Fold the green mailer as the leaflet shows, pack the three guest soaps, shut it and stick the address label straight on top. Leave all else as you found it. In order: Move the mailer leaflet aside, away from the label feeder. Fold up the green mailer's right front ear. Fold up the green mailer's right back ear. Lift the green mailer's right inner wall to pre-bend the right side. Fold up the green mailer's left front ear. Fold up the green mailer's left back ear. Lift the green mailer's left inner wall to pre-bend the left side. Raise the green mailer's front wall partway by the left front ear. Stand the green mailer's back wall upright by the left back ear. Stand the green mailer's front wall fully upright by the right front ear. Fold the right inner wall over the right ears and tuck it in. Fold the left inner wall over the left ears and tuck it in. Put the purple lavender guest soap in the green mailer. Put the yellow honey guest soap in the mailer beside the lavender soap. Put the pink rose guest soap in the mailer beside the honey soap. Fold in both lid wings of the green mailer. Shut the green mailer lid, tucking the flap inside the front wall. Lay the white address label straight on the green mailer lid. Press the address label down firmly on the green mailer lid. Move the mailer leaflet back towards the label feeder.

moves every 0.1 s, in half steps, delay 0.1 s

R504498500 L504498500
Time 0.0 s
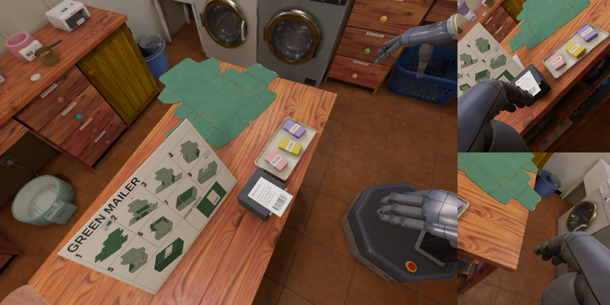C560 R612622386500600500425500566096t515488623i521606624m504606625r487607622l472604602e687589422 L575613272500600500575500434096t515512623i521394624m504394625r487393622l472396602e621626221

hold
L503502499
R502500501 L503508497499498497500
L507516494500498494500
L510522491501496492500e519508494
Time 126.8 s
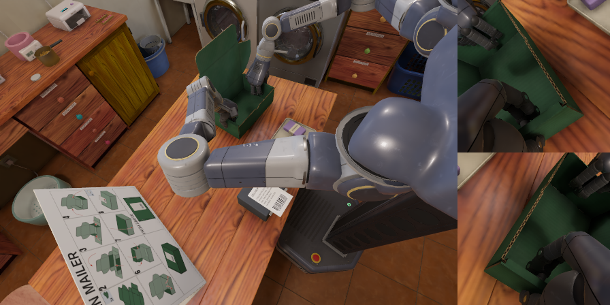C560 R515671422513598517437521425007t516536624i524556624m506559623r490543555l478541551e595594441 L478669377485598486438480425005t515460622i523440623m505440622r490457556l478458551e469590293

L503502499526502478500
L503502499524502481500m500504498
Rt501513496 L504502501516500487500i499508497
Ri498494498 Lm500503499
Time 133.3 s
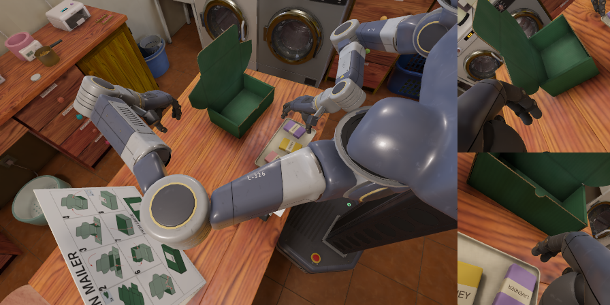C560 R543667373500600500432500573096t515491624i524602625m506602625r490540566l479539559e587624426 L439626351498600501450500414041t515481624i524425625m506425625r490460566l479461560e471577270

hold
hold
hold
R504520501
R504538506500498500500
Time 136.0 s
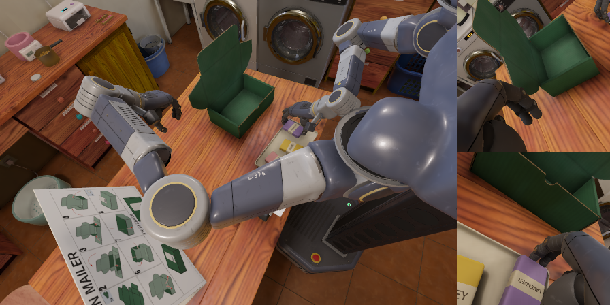C560 R543676375499600501430499572071t514505625i524590626m506592625r490541558l479540553e591625427 L439626351498600501450500414041t515481624i524425625m506425625r490460566l479461560e471577270

R498462499t503514499r499501499l500501499e490490503
R476446506500498500500m500495499
R453440512
R433440517500496500500r500501499l500501499
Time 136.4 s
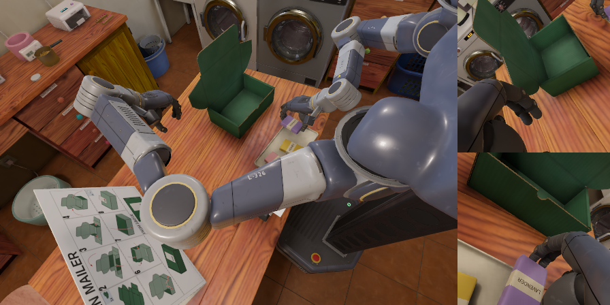C560 R537666376500600500430500571070t516505625i523590626m506590625r490542557l478541552e587622427 L439626351498600501450500414041t515481624i524425625m506425625r490460566l479461560e471577270

R423442522500496500500e464468504
R419444522500496500500e462462505
R417446522500496500500e461462500
R412458522499496502500e465466497
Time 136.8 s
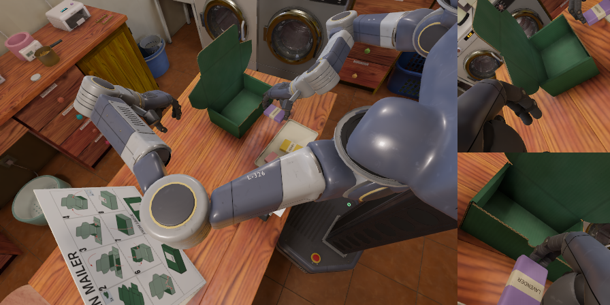C560 R519654381501600500428501569070t516505625i523590626m506591625r490542556l478542551e579615428 L439626351498600501450500414041t515481624i524425625m506425625r490460566l479461560e471577270

R410472523499496502500t500515500m500496500r500501500e466472493
R407490524499494502500e468478490
R406502526501494503500e469484486
R414508523501496503500e472488485
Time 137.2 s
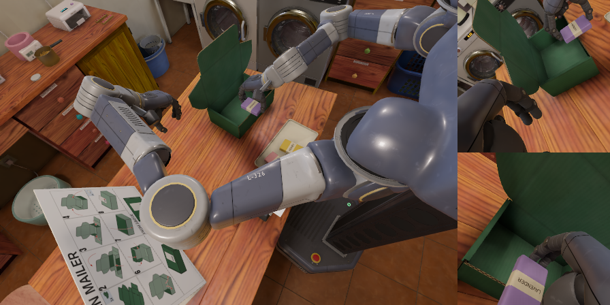C560 R498651386501600500425501566071t515505625i523590626m506591625r490543556l478542551e571609425 L439626351498600501450500414041t515481624i524425625m506425625r490460566l479461560e471577270

R428508522e472490483
R442506517501498503500e478492485
R459504512501496503500
R480502507
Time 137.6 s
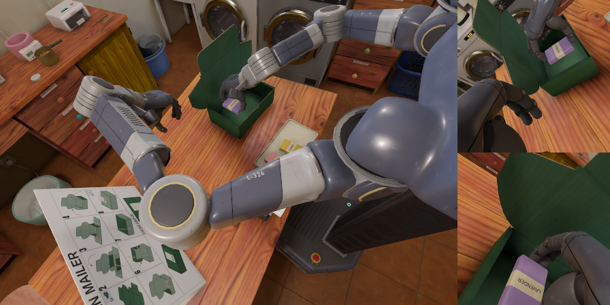C560 R484652389500600500423500564071t515505625i523590626m506591625r490543556l478542551e566607422 L439626351498600501450500414041t515481624i524425625m506425625r490460566l479461560e471577270

hold
hold
hold
hold
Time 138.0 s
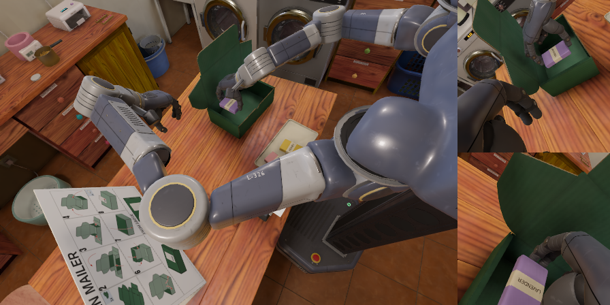C560 R483652390500600500423500564071t515505625i523590626m506591625r490543556l478542551e566607422 L439626351498600501450500414041t515481624i524425625m506425625r490460566l479461560e471577270

hold
R503524499
R503550499
R504566501e507528492
R504570501e507528492
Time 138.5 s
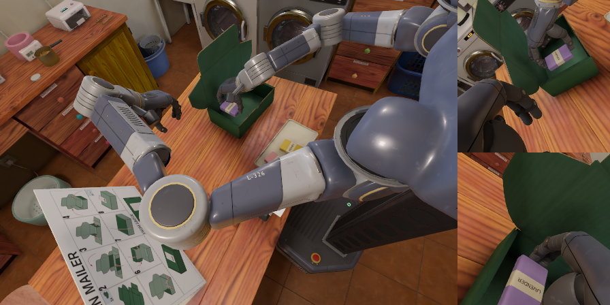C560 R483660390500600500423500564071t515505625i523590626m506591625r490543556l478542551e567612421 L439626351498600501450500414041t515481624i524425625m506425625r490460566l479461560e471577270

R504566501e506528490
R503556499e504524489
R503542499e502516490
R503530499
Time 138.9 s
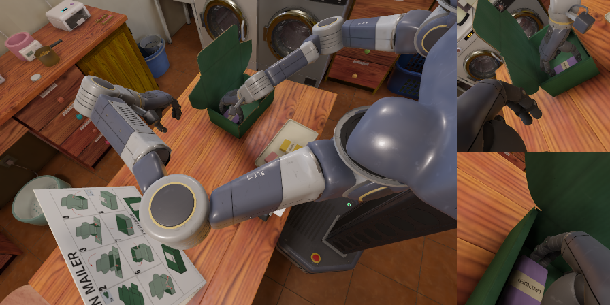C560 R483674390500600500423500564071t515505625i523590626m506591625r490543556l478542551e568617419 L439626351498600501450500414041t515481624i524425625m506425625r490460566l479461560e471577270

R504514501
R504504501
hold
hold
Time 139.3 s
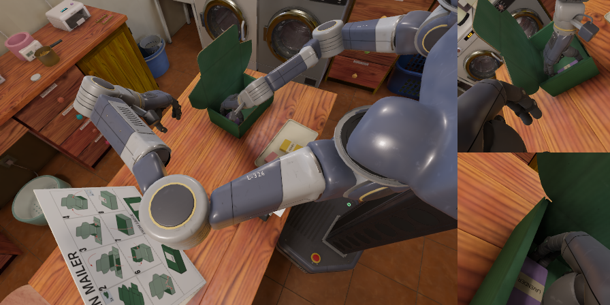C560 R483677390500600501423499564072t515504625i524590626m506591625r490543556l478542551e569618418 L439626351498600501450500414041t515481624i524425625m506425625r490460566l479461560e471577270

Rt500507500i500495500m500498500
Rt500501500i500500501m500499500
Rt500499500i500502500m500502500
Rt500498500i500503500m500503500
Rt500497500i500504500m500504500
Rt500492500i500507500m500508500r500499502l500499501
Rt500490500i500508500m500508500r500500504l501498505
Rr500499503l500499503
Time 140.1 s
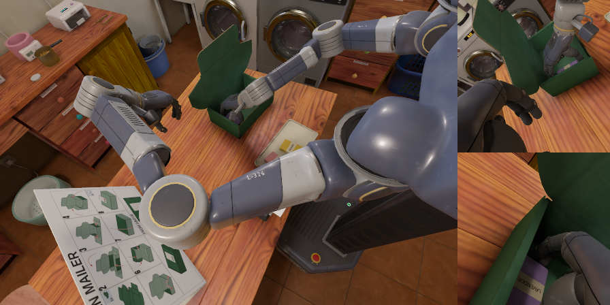C560 R483677390500600500423500564086t515497625i524598626m506598625r490542557l478542552e569618418 L439626351498600501450500414041t515481624i524425625m506425625r490460566l479461560e471577270

Rr500498506l501498505
Rl500500503
Rr500500503
Ri500501500r500500502l500500502
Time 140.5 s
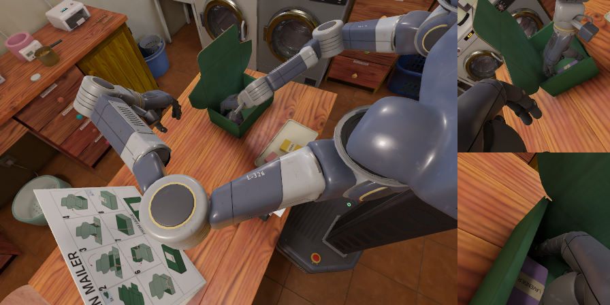C560 R483677390500600500423500564095t515492624i524602626m506602625r490540563l478540557e569618418 L439626351498600501450500414041t515481624i524425625m506425625r490460566l479461560e471577270

R503484499r500500502
R503456499
R502430501r500500501l501500501
R502412501e488460515
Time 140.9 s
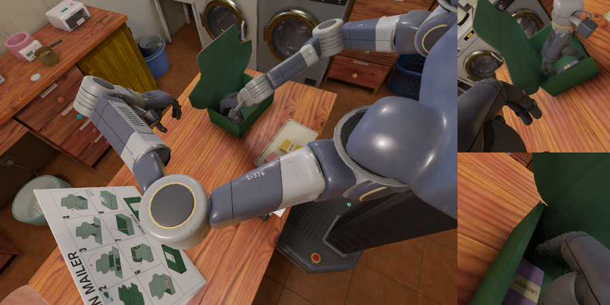C560 R483670390500600500423500564095t515492624i524601626m506602625r490541565l478540559e568615420 L439626351498600501450500414041t515481624i524425625m506425625r490460566l479461560e471577270

R520416488l500499501e491462514
R546438468e500480511
R568464451e506498507
R579482445500498500500e507508503
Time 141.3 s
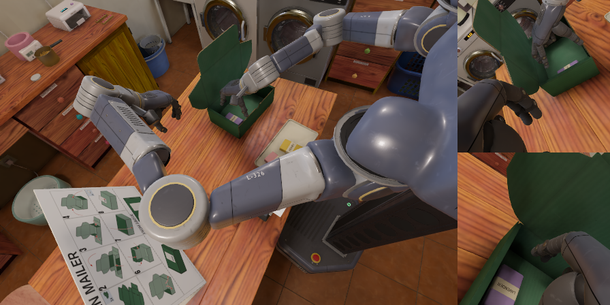C560 R489655385499600500423499564095t515492624i524601626m506602625r490541566l478539560e568610423 L439626351498600501450500414041t515481624i524425625m506425625r490460566l479461560e471577270

R582496442e507516498
R584508442499498497500e507522494
R583520444499496497500e506526490
R583530446e507530488
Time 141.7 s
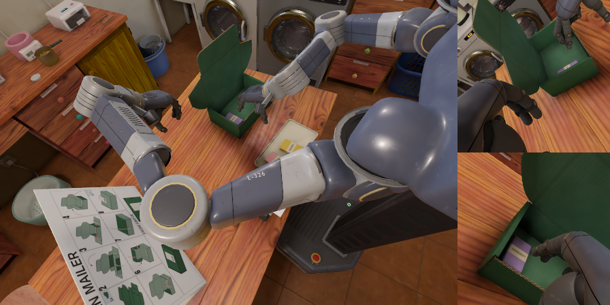C560 R507655373500600500422500563095t515492624i524601626m506602625r490541566l478539560e570614422 L439626351498600501450500414041t515481624i524425625m506425625r490460566l479461560e471577270

R582534448500498500500e506532483
R581536450500496500500e505532481
R576534452e503530480
R568530457501498498500e500528478
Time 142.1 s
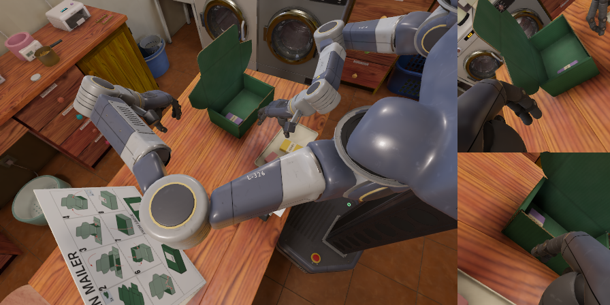C560 R524662361499600500421499561095t515492624i524601626m506602625r490541566l478539560e571621418 L439626351498600501450500414041t515481624i524425625m506425625r490460566l479461560e471577270

R556524466501498498500e499524480
R545518472e499520485
R531512482498498499500
hold
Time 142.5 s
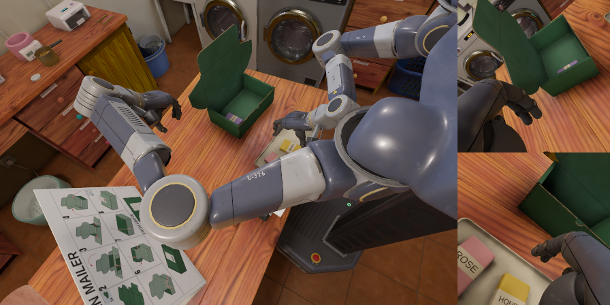C560 R535667354500600500420500560095t515492624i524601626m506602625r490541566l478539560e570626414 L439626351498600501450500414041t515481624i524425625m506425625r490460566l479461560e471577270

hold
hold
hold
R503520497
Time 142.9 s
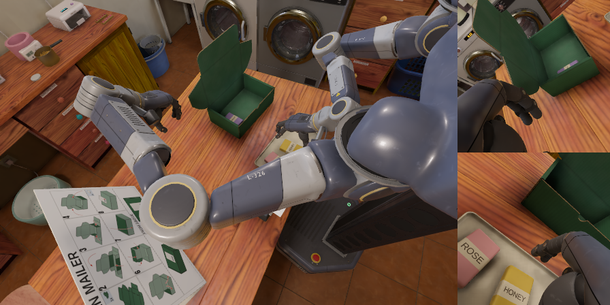C560 R536668354500600500420500560095t515492624i524601626m506602625r490541566l478539560e571626414 L439626351498600501450500414041t515481624i524425625m506425625r490460566l479461560e471577270

R506538496500498500500
R506540496
R504532495502498501500
R503518497
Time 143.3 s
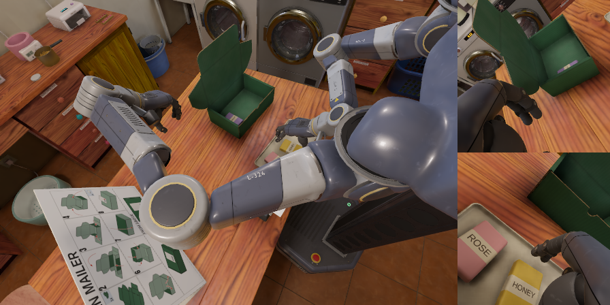C560 R536675353500600500419500559095t515492624i524601626m506602625r490541566l478539560e572628413 L439626351498600501450500414041t515481624i524425625m506425625r490460566l479461560e471577270

hold
hold
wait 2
Ri500495499m500491500
Ri500491499m500488500
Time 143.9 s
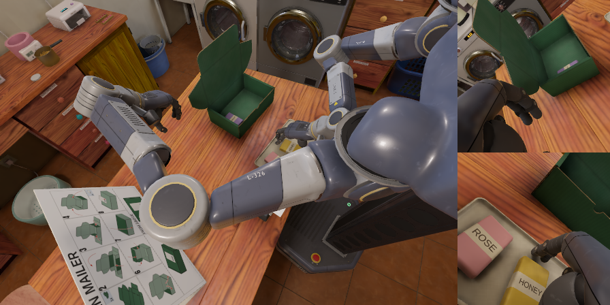C560 R537676353500600500419500558093t515492624i524600626m506600625r490541566l478539560e573628413 L439626351498600501450500414041t515481624i524425625m506425625r490460566l479461560e471577270

Ri500491499m500488500
Ri500489500m500489500
Rt500504501i500500501m501500500
Rt500509502i500500501m500501500r500500499l501501498
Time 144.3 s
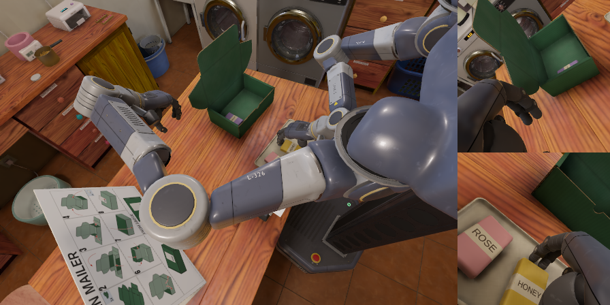C560 R537676353500600501419500558080t515492624i524588626m506586625r490541566l478539560e573628413 L439626351498600501450500414041t515481624i524425625m506425625r490460566l479461560e471577270

Rt500512502i500499500m500499500r500500497
Rt500512502i500496500m500496500l501500497
Rt501510501i500496500m500496500r500500497l500500498
Rt501504500i500499500m500498500r500500497l500500498
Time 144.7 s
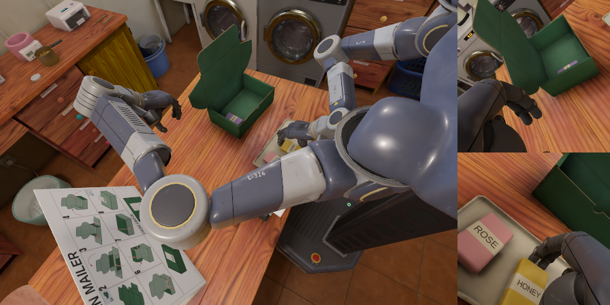C560 R537676353500600500419500558073t515499625i524587626m506587625r490541562l479539556e573628413 L439626351498600501450500414041t515481624i524425625m506425625r490460566l479461560e471577270

Rr500501498l500501498
Rt500505500
hold
Ri500499500m500497500
Rt500507501i500498500
Rt500508501i500497500m500496500
R502492501t500510501i500496500r499500499l500500499
R502476501t500511501m500495499e492492503
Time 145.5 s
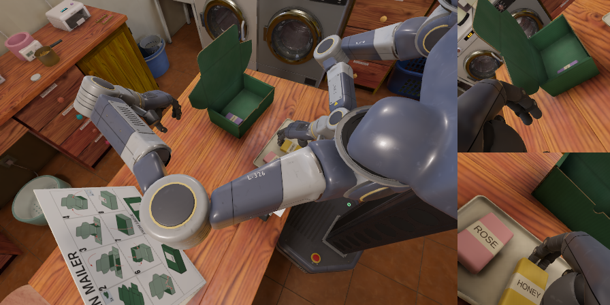C560 R537676353500600501419500558072t515500625i524587626m506587626r490541560l479540555e572628413 L439626351498600501450500414041t515481624i524425625m506425625r490460566l479461560e471577270

R496460509t500511501i499495500m500494499r500501498l500500499e490484509
R483452523t501512501m500493499r500501498l500501499e497476520
R467450541500502500500t501514501i499494500l500501498e507470533
R457456556498504499500t500515501i500493500m500492499r500501498e517466541
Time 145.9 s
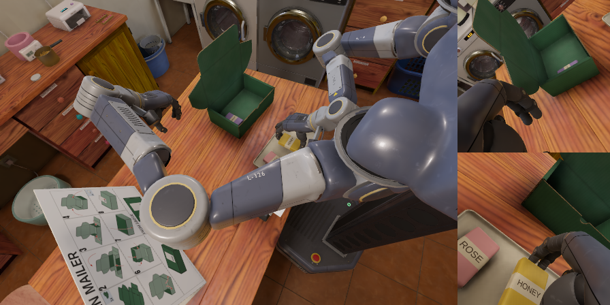C560 R532666358500600501419500559071t515501625i523587626m506586625r490542558l478541553e572623417 L439626351498600501450500414041t515481624i524425625m506425625r490460566l479461560e471577270

R450460564500504500500t500516500e520464542
R447460565499504502500e520464538
R447460565499504502500e521466536
R449462566e517466528
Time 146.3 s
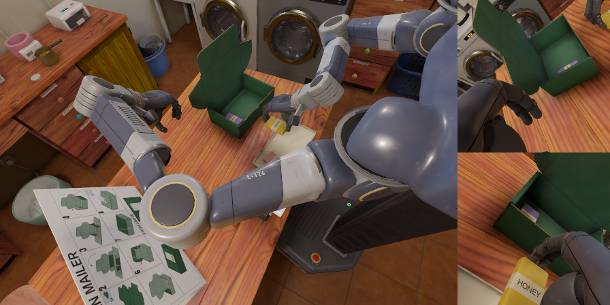C560 R520658372500600500421500561070t515501625i524587626m506586625r490543557l478541552e576616425 L439626351498600501450500414041t515481624i524425625m506425625r490460566l479461560e471577270

R447464565500504500500e514470525
R445472567e512474520
R443484566e510480514
R441494565501502503500e505484508
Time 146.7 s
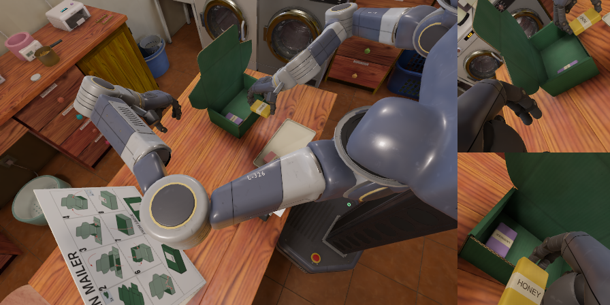C560 R508652387501600500422501563070t515501625i524587626m506586625r490543557l478541552e579610430 L439626351498600501450500414041t515481624i524425625m506425625r490460566l479461560e471577270

R442498561501504503500m500491499r500501499l500501499e500488504
R450500552e497492501
R461502541e496494500
R470500534
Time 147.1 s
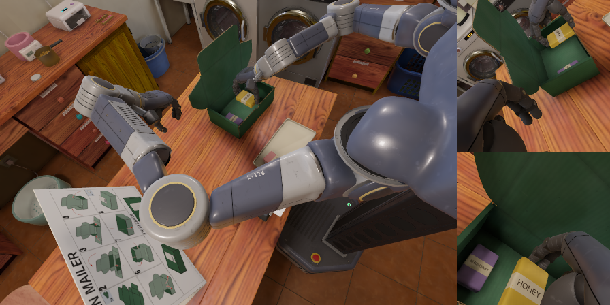C560 R496652398500600500423500564070t515501625i524587626m506586625r490544556l478542551e578607431 L439626351498600501450500414041t515481624i524425625m506425625r490460566l479461560e471577270

R481498523
R494498510
hold
hold
